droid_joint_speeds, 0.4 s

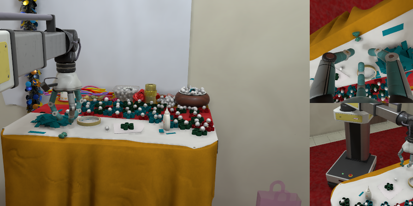R joints -51 153 183 0 -90 -29, 542 602 829, 1 0 -100, 18 98 0, 39, tips 0 -28 147, 24 14 146, -24 13 146. Torso joints 591. Camera 112 -353 1142, 62 74 -25, 77 -64 2

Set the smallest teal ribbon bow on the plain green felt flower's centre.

[-0.02, -0.019, -0.020, -0.01, -0.01, 0.69, 0.73, 0.000, 0.000, 0.000, 0.000, 0.000, 0.000, 0.000, 0.000, 0.000, 0.000]
